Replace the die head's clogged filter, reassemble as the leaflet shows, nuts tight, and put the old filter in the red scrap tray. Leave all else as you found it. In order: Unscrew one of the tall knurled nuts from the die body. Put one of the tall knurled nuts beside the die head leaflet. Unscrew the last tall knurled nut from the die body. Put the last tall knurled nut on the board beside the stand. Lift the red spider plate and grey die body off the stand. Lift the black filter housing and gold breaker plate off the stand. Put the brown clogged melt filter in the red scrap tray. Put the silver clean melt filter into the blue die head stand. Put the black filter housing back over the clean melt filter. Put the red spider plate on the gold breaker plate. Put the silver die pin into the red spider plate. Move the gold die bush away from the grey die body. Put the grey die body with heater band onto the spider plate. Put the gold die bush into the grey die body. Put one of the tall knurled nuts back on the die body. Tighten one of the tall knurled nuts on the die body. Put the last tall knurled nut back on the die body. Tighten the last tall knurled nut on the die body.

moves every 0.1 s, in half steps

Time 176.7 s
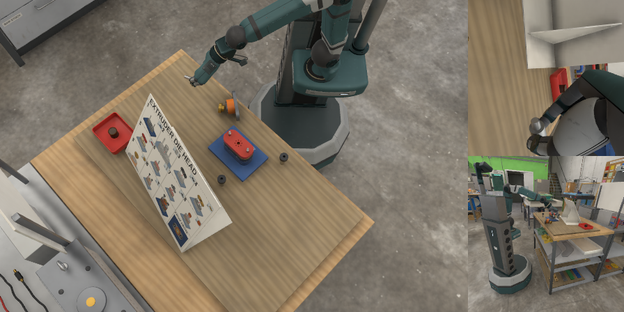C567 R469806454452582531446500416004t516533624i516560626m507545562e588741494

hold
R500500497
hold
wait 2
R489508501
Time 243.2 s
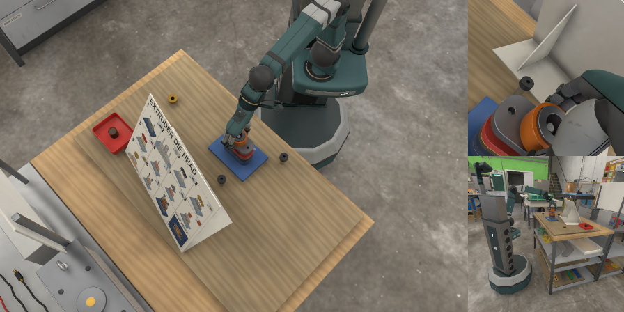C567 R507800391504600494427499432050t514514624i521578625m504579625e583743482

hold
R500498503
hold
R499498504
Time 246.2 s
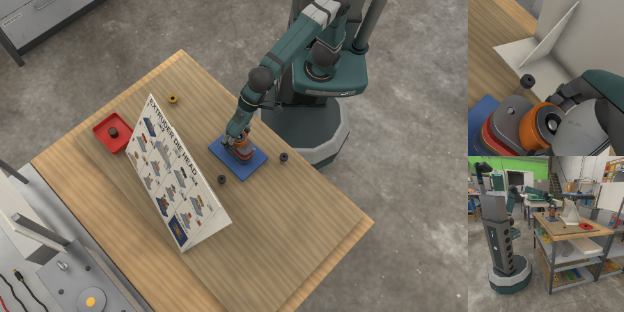C567 R507802391504600495427500432050t515514624i521578625m504579625e583743482

R507496498
R504496495500498500500
R500498494
R494498498500500500500
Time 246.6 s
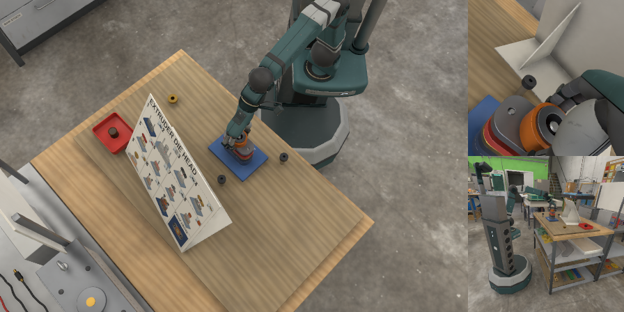C567 R507802391504600495427500431050t514514624i521578625m504579625e582743482

R494498500500502500500
R497502503
R500504503
R500504503
R500504503
hold
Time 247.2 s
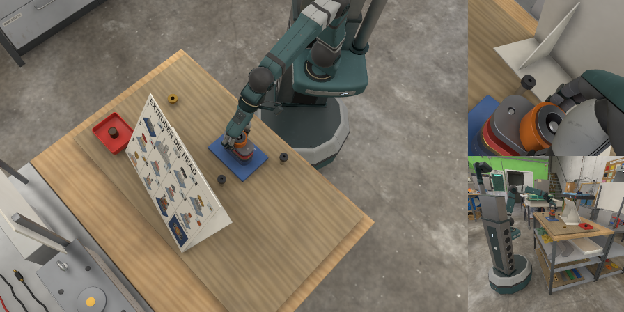C567 R507802391504600495427499432050t515514624i521578625m504579625e582743482

hold
R504496501
R507490501
R505490504500500500500
R499492507
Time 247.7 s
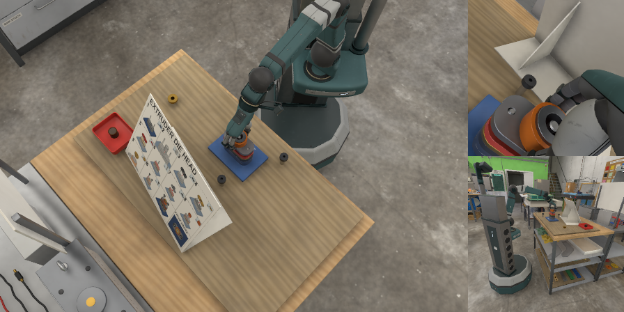C567 R508802391504600495427500432050t514514624i521578625m504579626e583743482

R495492509500502500500
R492492506
R494494500
R495494496
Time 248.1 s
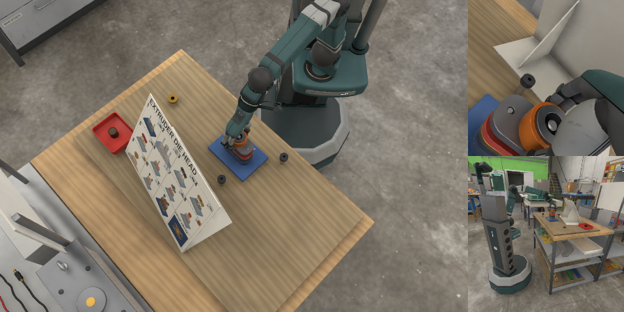C567 R507802391505600495427500432050t515514624i521578625m504578625e582743482

R500494494
R502496494499498502500
R505496497
R507498501
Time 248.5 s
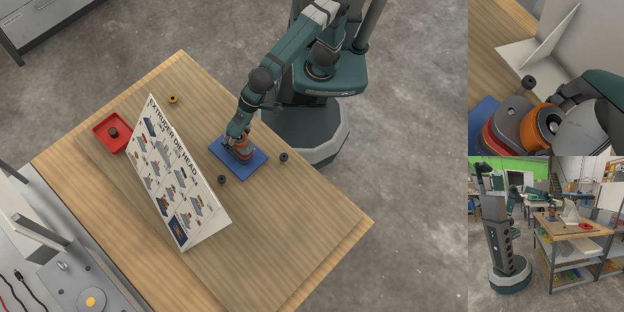C567 R508802391504600495427500431050t514514624i520578625m504579625e582743482

R505498507
R501498508500502500500
R499502504
R497504500
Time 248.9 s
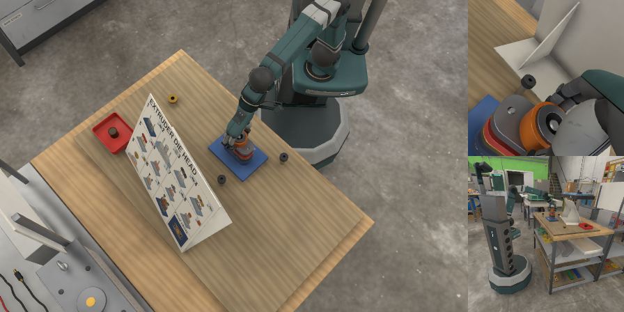C567 R508802391504600494427499432050t515514624i521578625m504579625e583743483

hold
hold
R496496505
R495490509501502498500
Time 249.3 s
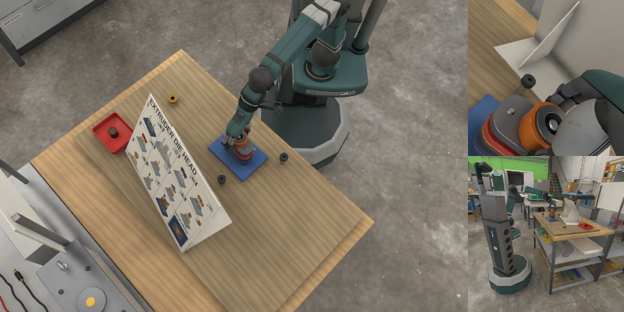C567 R507802391504600495427500432050t515514624i521578625m504579625e583743482

R500488506
R506490502500500500500
R507490498499498502500
R505492494
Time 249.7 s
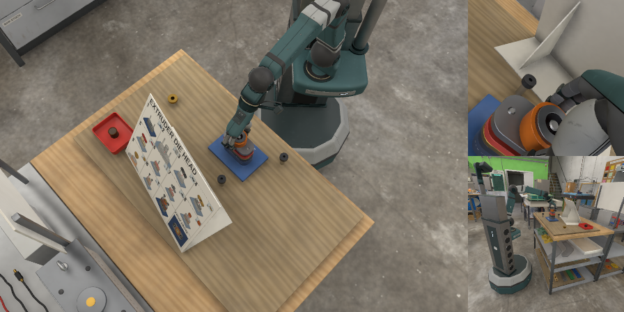C567 R508802391504600495427500431050t514514624i521579625m504579626e583743482

R500492494
R495494496
R493494499500502500500
R492494503
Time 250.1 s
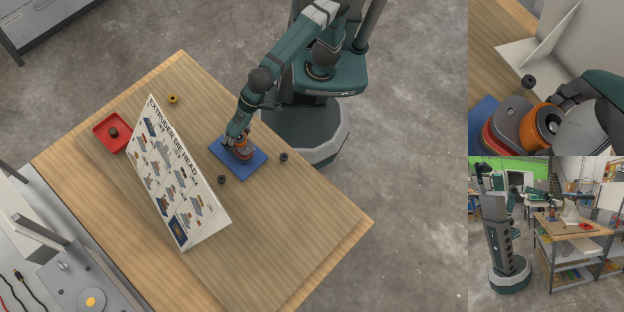C567 R507802391505600495427501432050t515514624i521578625m504578626e582743482

R493494508499502502500
R498496509
R505494507
R507494504500500500500
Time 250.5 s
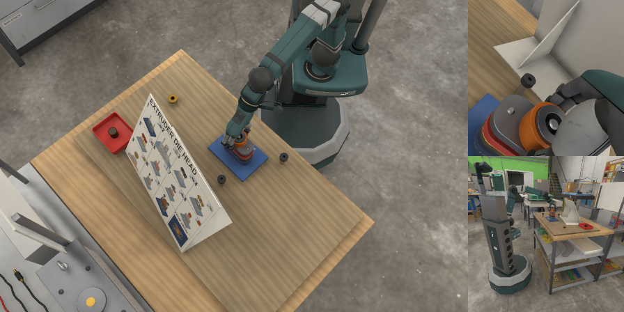C567 R507803391504600495427500432050t515514624i521578625m504579626e583743482

R506494500
R507496495500498500500t504537490m500485495
R503498497500500500500
R496500502
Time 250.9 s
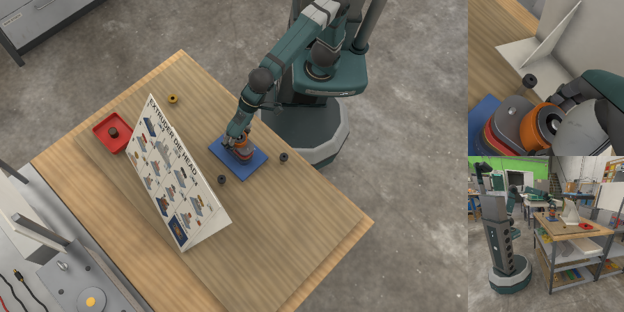C567 R508803391505600495427500432050t514514624i521578625m504579625e582743482

hold
hold
hold
hold
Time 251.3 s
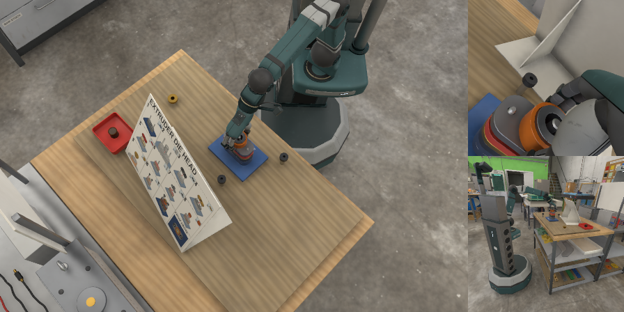C567 R507804391505600495427500432050t515514624i521578625m504578625e582743482

hold
R500492503
hold
hold
hold
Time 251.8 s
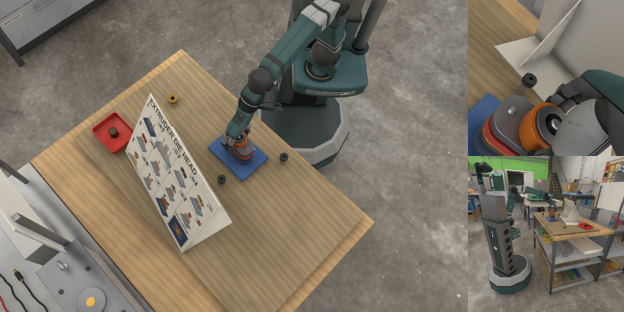C567 R507803391504600495427500432050t515514624i521578625m504579625e582743482

R500498500
R500500500
R500502503
R500502503
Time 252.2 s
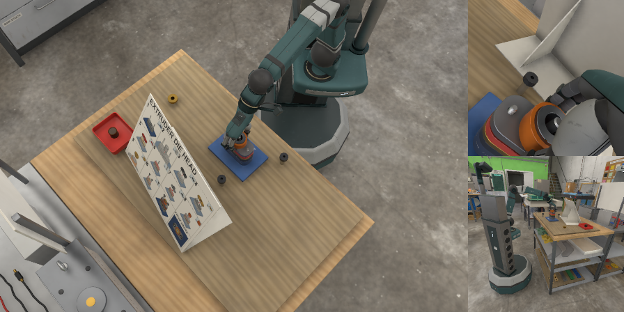C567 R507805391504600495427500432050t515514624i521578625m504579625e582743482

hold
hold
hold
R499500502t501520497i500487498m501493498
Rt500499500i500499500m500499500
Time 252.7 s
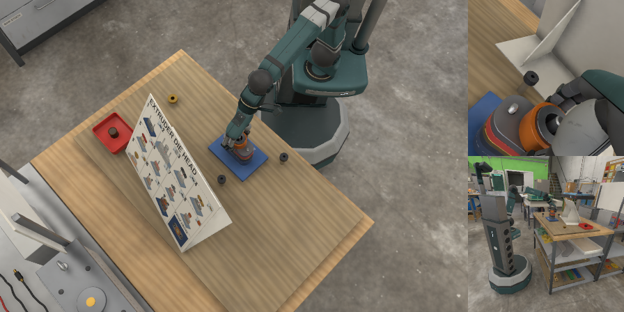C567 R507805391504600495427500432050t515513624i521578625m504579625e582743482

Rt500498500i500502500m500502500
R502498501t500497500i500504500m500504500
Rt500490499i500511500m500511500
Rt500489500i500514500m500513500
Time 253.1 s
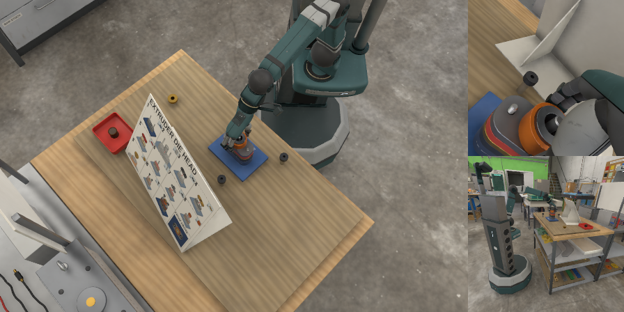C567 R507805391504600495427500432065t515506624i521586626m504586625e582743482

Rt500494500i500507500m500507500
Ri500501500m500501500
Rt500502500i500497500
R500498500t500502500
hold
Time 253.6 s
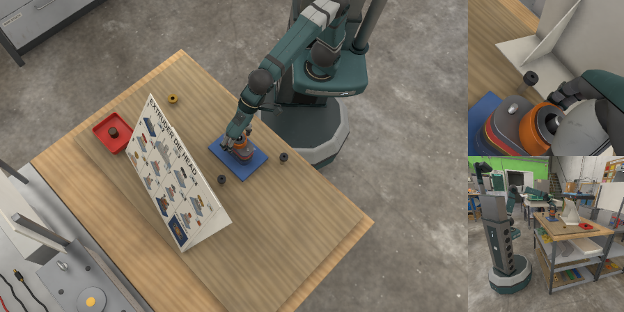C567 R507805391504600495427500432072t515503624i521589626m504590625e582743482

R500496500
hold
R500496500
R500490500
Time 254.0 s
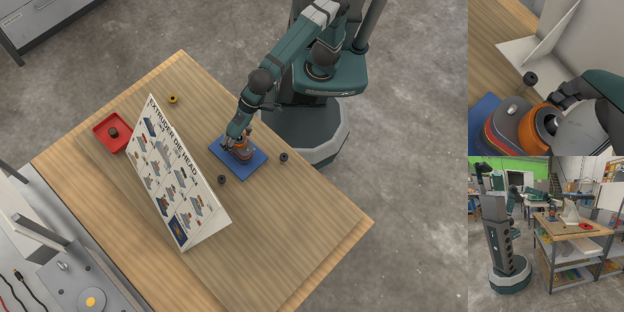C567 R507804391504600495427500432071t515504624i521589626m504590625e582743482

R500476500
R500462500
R500448500
R500442500
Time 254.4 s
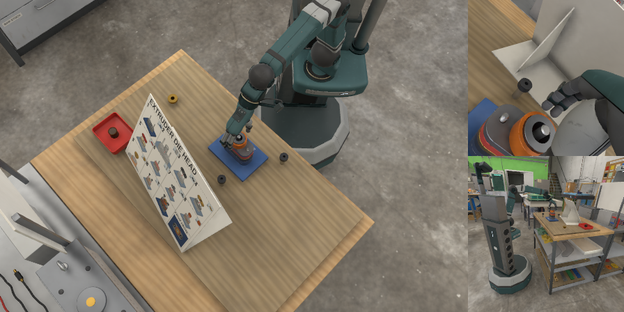C567 R507797391504600495427500432071t515504624i521589626m504590625e583743482

R500444500
R500460500
R500482500
R500496500
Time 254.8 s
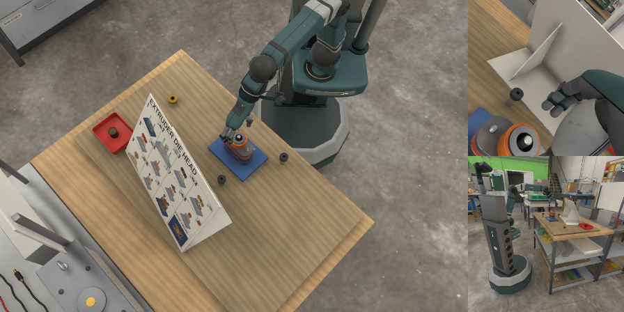C567 R507788391504600495427500432071t515504624i521589626m504590625e583743482

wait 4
R500502500
hold
hold
hold
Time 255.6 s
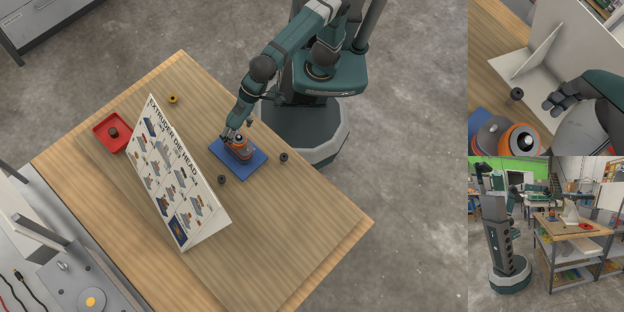C567 R507789391504600495427500432071t515504624i521589626m504590625e583743482

R479502509500504500500t500506500i500496500m500495500
R458504522500508500500
R432506536502512501500i500496500m500495500
R414506550502516501500t500504500i500496500m500496500
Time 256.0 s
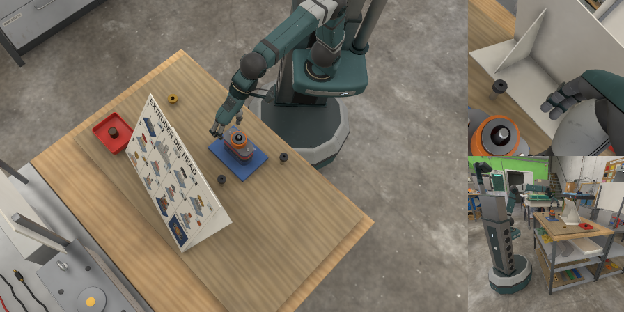C567 R497789397504600495422500437061t515509624i521585626m504585625e580744481

R404510560503518503500t501511500i500494500m500496500
R403512567503518503500t500502500i500498500m500498500
R406512572503518503500t501514498i500491499m500494499
R411514576503518503500t500496500i500501500m500501500
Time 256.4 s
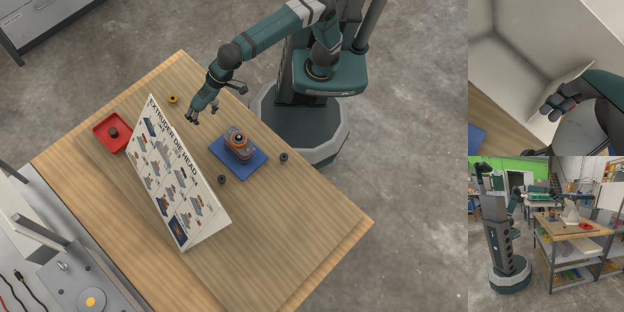C567 R478792410503600497415500448045t516519624i521578625m504580625e573746480

R414520579503516503500m500501500
R417522581503516503500
R421528585503516503500
R426532586503516503500
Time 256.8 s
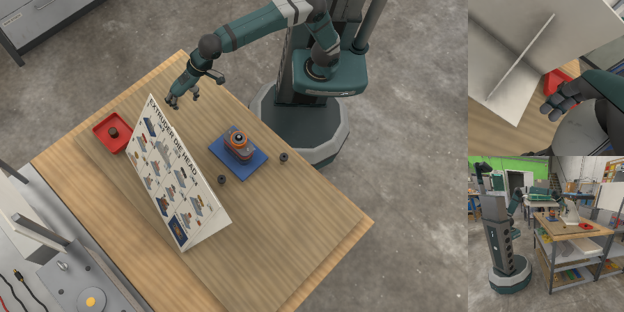C567 R461797427501600498409500458055t515512624i521582626m504582625e565748482

R431542586502516501500
R437552583502516501500
R449568575502512501500
R461578561502510501500
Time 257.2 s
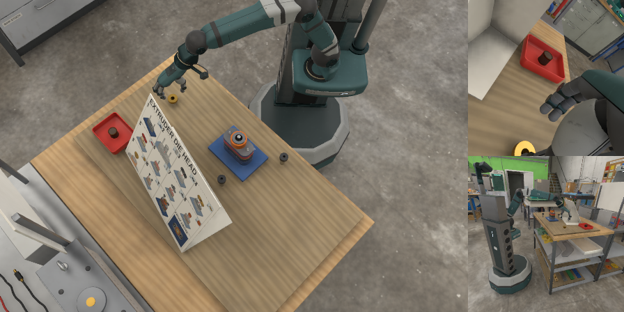C567 R449810442501600500405500468055t515512624i521582626m504582625e559750484

R477570539502506501500
R490554518
R496528507
R499510504
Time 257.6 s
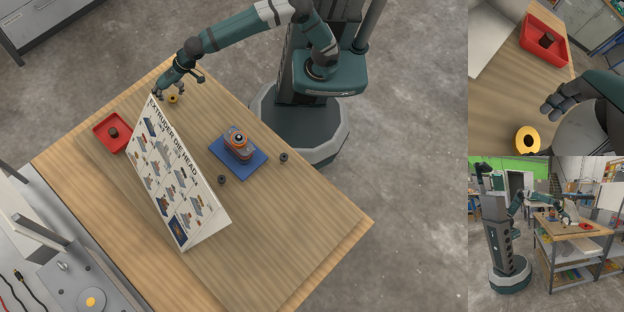C567 R446819446500600500405500470055t515512624i521582626m504582625e556752485

R502500501
hold
hold
hold
R500512500t500506500i500495500m500495500
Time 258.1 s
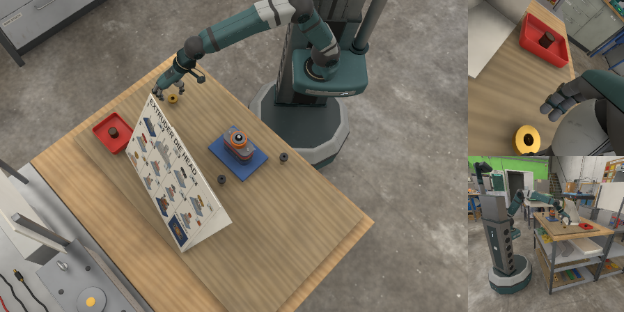C567 R447819446500600500405500470055t515512624i521582626m504582625e556752485

R502526501
R502532501i500495500m500495500
R502528501t500504500i500494500m500495500
R502516501t500504500i500494500m500495500
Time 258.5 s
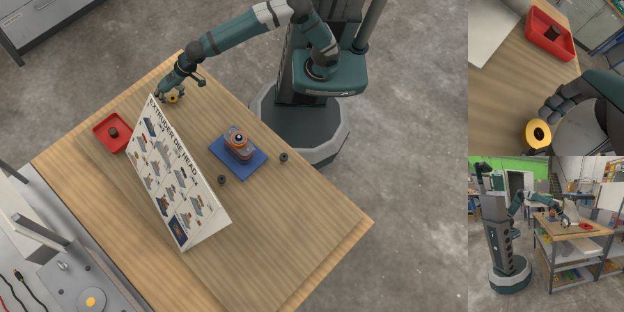C567 R447825446500600500405500470042t515518624i521575626m504575625e555752484

Ri500494500m500495500
R500500500t500504500i500494500m500495500
Rt500504500i500494500m500495500
Rt500504500i500499500m500495500
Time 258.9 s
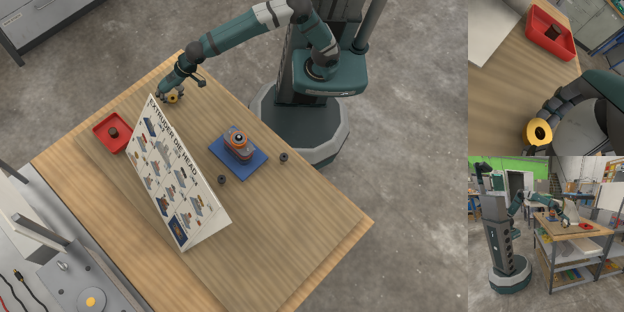C567 R447825446500600500405500470034t515521625i521570626m504570625e555752485

Rt500499500m500495500
Rt500504499i500495499m500499500
Rt500511498i500490498m500498499
Rt501514497i500489497m500498498
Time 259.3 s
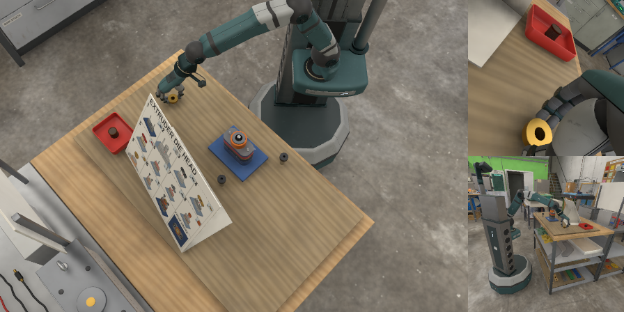C567 R447825446500600500405500470032t515521624i521568626m504568625e555752485

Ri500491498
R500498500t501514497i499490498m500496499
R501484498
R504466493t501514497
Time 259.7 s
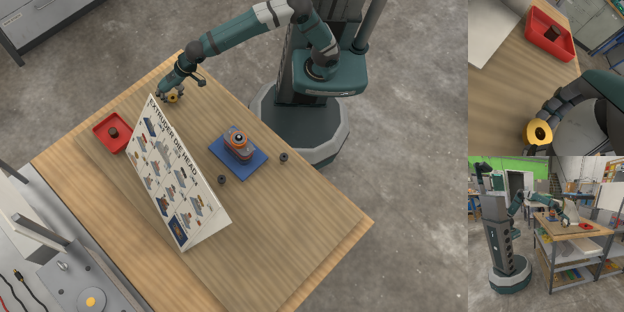C567 R447824446500600500405500470032t515522624i521568626m504568625e555752485

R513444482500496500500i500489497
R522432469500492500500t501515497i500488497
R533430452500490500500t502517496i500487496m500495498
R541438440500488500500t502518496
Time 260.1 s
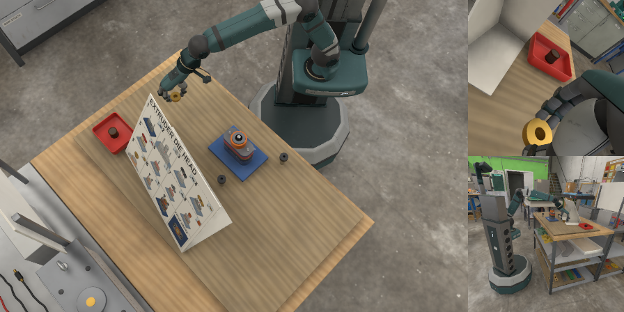C567 R452810438500600500407500464031t515522624i522568626m504568625e560750484

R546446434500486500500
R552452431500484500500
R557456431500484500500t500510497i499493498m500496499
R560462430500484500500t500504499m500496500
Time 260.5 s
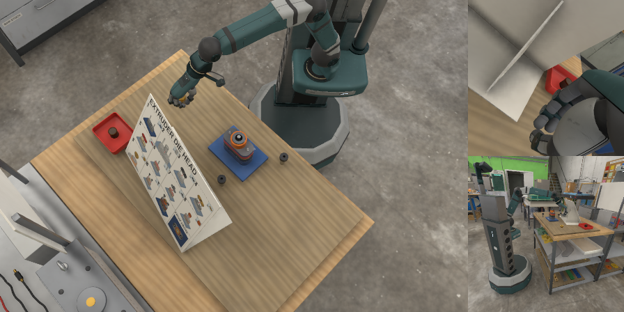C567 R463800424499600500411500454004t517539620i521555622m504563623e565748482

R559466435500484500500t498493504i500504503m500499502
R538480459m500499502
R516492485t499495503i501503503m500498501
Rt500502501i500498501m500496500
